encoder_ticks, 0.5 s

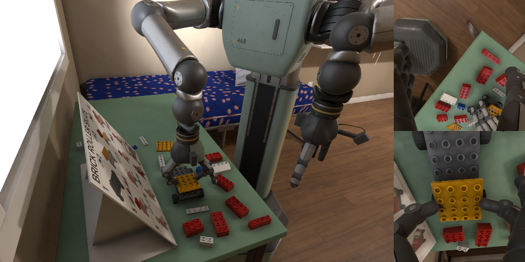R joints 90 2 -110 77 -70 5 18, 524 32 57, -2 1 -100, -85 53 2, 53, tips 0 -36 133, 23 79 144, 0 34 133, -23 79 144. L joints 119 63 -124 135 -76 4 -22, 378 298 170, -1 0 -100, 100 -1 -1, 126, tips 0 76 145, 23 -74 147, 0 -74 147, -23 -74 147. Torso joints 681. Base. Camera 928 355 530, -70 -51 -50, -62 79 5
3068,2069,792,2924,1256,2105,2253,53,0,-36,133,23,79,144,0,34,133,-23,79,144,3401,2769,642,3579,1184,2094,1793,126,0,76,145,23,-74,147,0,-74,147,-23,-74,147,681,0,0,2048

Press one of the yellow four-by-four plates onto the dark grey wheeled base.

3063,2053,781,2912,1254,2096,2251,38,0,-21,127,23,78,144,0,12,125,-23,78,144,3401,2769,642,3579,1184,2094,1793,126,0,76,145,23,-74,147,0,-74,147,-23,-74,147,681,0,0,2048
